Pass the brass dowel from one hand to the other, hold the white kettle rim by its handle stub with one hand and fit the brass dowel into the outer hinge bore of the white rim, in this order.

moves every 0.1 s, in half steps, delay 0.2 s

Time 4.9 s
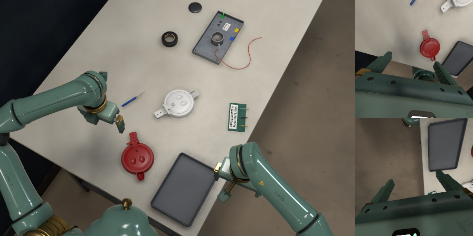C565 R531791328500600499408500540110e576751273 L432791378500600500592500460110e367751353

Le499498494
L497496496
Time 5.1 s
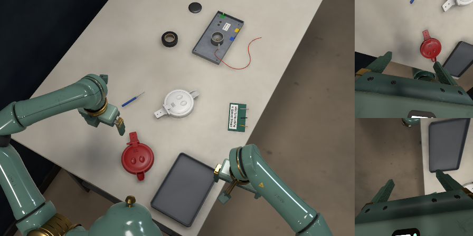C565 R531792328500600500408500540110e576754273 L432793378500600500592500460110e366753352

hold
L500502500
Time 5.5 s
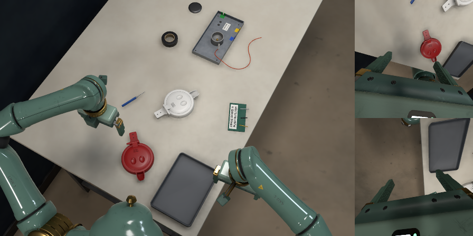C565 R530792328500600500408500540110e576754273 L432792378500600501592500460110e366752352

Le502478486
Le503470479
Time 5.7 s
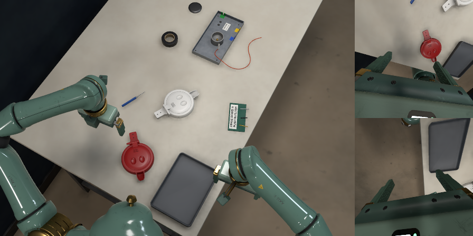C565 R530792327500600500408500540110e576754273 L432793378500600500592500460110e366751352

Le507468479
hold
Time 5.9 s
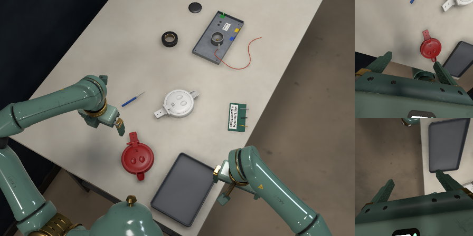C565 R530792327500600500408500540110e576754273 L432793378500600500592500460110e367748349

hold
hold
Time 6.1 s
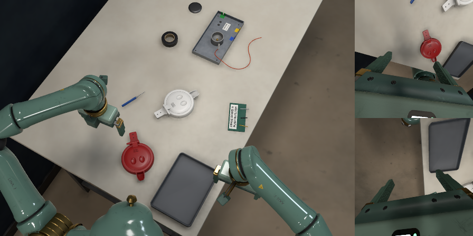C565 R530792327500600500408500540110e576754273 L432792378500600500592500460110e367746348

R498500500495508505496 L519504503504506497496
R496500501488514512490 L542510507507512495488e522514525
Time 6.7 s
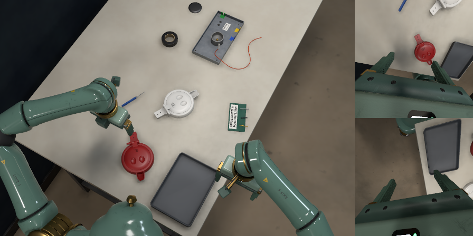C565 R529792328488599489415496552095e576756276 L445796380505600507585499447091e374751356

R492500501479526520500 L602524513516532485500e556524531
R492500501479526520494 L602522513516532485492
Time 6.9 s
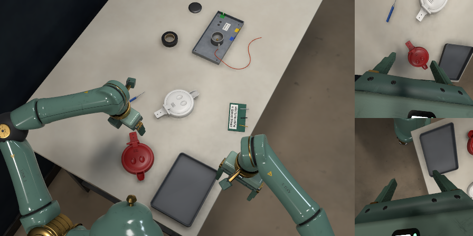C565 R528793328480596483420494560089e577758278 L456799382511599511579499438083e381755360

R492500501479524520500 L600522516516532485500
R492500503481524519495 L602522515516532485492
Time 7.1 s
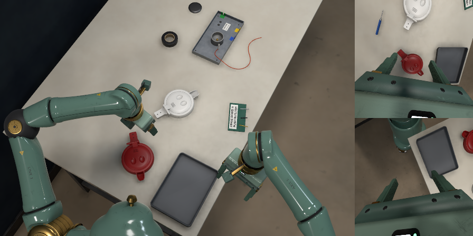C565 R527793329471593478427494568083e577761279 L467801384517597515571499429075e388757363

R491498506481524519500 L602522513516532485500
R491498506479526520494 L602522513516530485492
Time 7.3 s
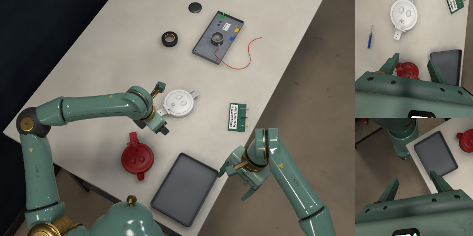C565 R527793329462589474434494575078e578763280 L477804386523596518562500421067e394760366

R490498504479526520500 L600522514518530485500
R492500503479524520494 L602522513518532485492
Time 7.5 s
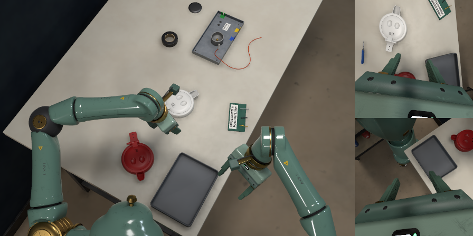C565 R526792330453584471442496581072e578766281 L488806387529594520553501415059e401764368

R493498505479524520500 L602520513516532485500
R491498508479524520495 L602520513516530485493
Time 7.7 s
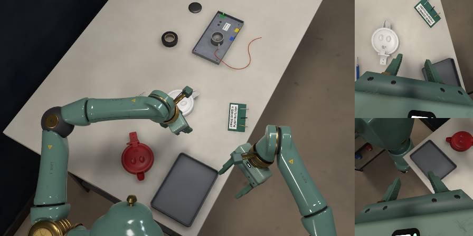C565 R525792330445577469450498586066e579769281 L499809389536591521543504410051e408769369

R491498508481526519500 L602520513518530485500
R491498506479526520494 L601520511518532485492
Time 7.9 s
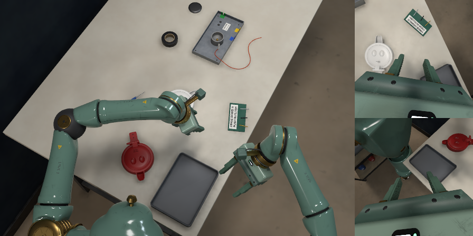C565 R524792331437571469457502590061e580772281 L510811390542588521532507406044e416773369

R493496505479524520500 L601520511518532485500
R493496507479524520494e510522488 L600520514518530485492
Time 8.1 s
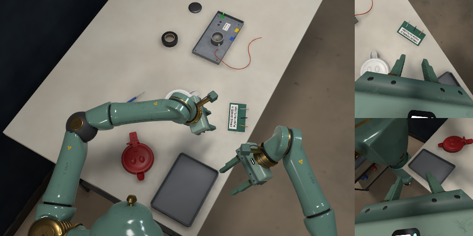C565 R523792332429563470466506594055e581775280 L520814392549585521522511403036e424778368

R493496507481526519500 L600518514518530485500
R493496507481526519495 L597518510516530485496
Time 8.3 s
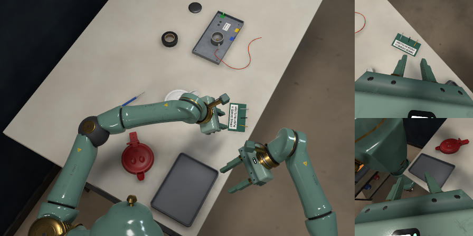C565 R523792333422556472474512596049e582778279 L531816393555581519511516402028e432783366

R493496509479524520500 L581530509514524487500
R493496509479524520496 L558540508510516490500
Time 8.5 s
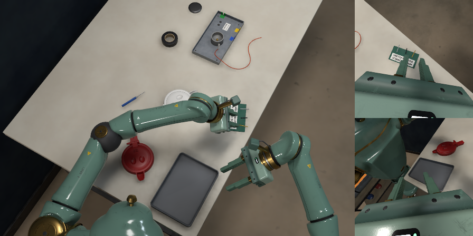C565 R522791334416548476482517597044e584781278 L541818394561578517501521402024e441787362

R493498509483522517500 L531542505507508495500
R495498507486518515500 L511536502
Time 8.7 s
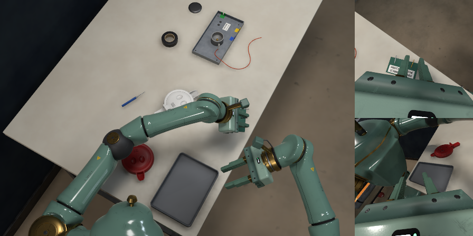C565 R521791335411540480489524596040e585783276 L548823395564575515495524403024e447791359

L500520500
L498506500
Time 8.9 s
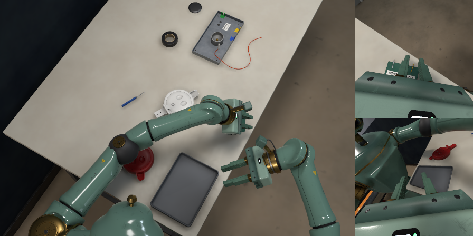C565 R521791336407534484494529596040e585786275 L550827395565575515494525403024e448793357

R500498498
hold
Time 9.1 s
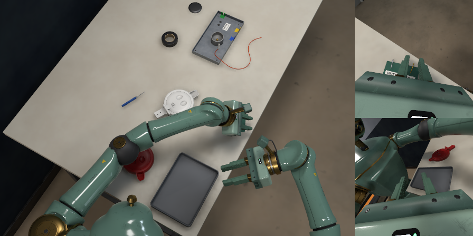C565 R521791336407533484495530595040e586786274 L549828395565575516494525403024e448794358

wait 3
R498498498 L498496498
hold
hold
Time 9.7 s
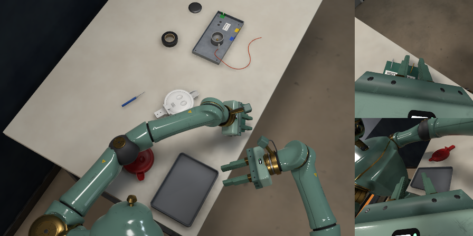C565 R521791336407533484495530595040e586786274 L549828395565575516494525403024e448793358

hold
L500512500502502498495
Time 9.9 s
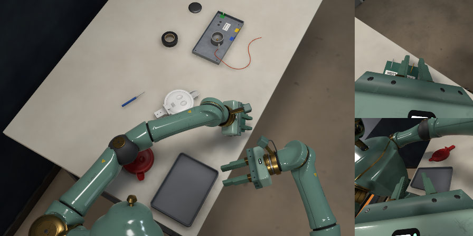C565 R521791336407533484495530595040e586786274 L549828395565574516494526404024e448793358

L500524502502504498490e498510500
L498530502500504498500
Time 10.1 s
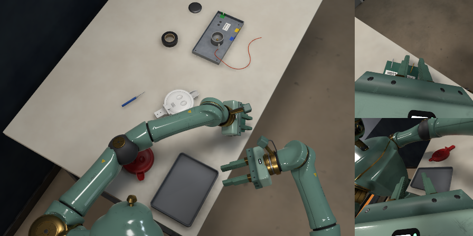C565 R521791336407533484495530595040e586786274 L549828395565574516494526404024e447794358

L500524500500502498489
L498518500
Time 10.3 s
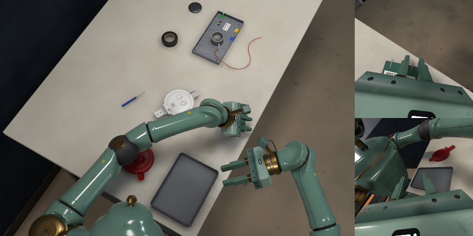C565 R521791336407533484495530595040e586786274 L549832396566574515493526404024e447795358

hold
L500500498
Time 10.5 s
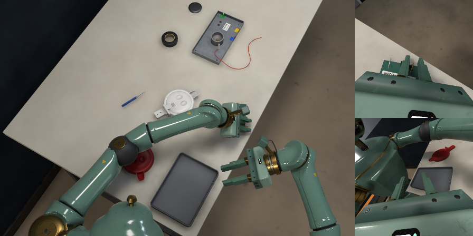C565 R521791336407533484495530595040e586786274 L549834396566573514492526404013e447797358

hold
L500500498500500500496
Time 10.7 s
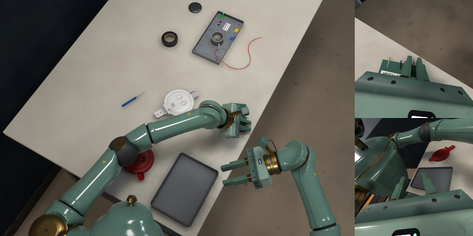C565 R521791336407533484495530595040e586786274 L549835396566573514492526404013e447797358

hold
L500498498500500500492
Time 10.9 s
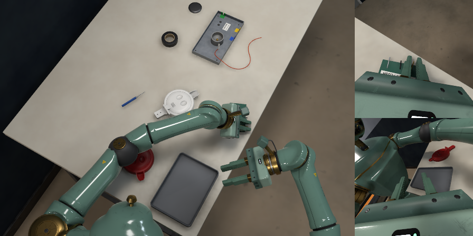C565 R521791336407533484495530595040e586786274 L549835396566573514492526404008e447797358

hold
hold
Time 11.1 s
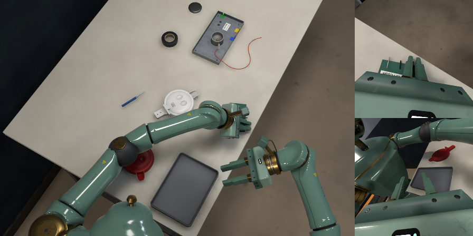C565 R521791336407533484495530595040e586786274 L549835396566573514492526404001e447797358

hold
R497500505495508505500 L498480498
R496502511488514510497 L495462497498500498500
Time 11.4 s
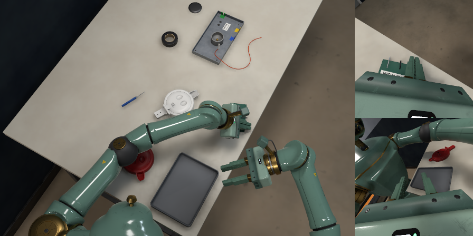C565 R521791336407533484495530595040e586786274 L549835396566573514492526404001e447797358

R494502515484520515500 L488454490488494492500
R493504519483522517500 L481458483477490486500
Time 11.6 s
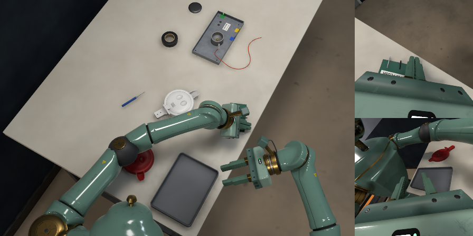C565 R521791337406530487497532595038e586787273 L549832396566573514492526404001e446795359

R493504521481524519500 L474460480473488482500
R496504523481524519500 L472462476470486481500
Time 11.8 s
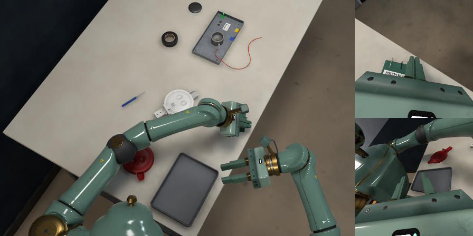C565 R520792339403524492502538592037e587790272 L548828394569572512496521402001e442795361

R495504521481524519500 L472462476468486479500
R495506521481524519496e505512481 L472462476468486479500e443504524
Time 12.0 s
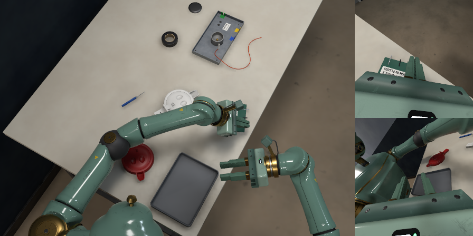C565 R520792342401517499507545589037e587792270 L545824392573568509502511401001e436795365

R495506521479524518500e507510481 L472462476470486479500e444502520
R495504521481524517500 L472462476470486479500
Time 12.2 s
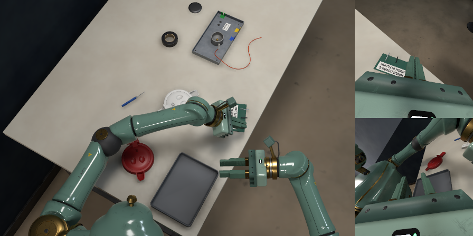C565 R519793344401510507511552585036e588794268 L542820390578563506508499400001e430796367

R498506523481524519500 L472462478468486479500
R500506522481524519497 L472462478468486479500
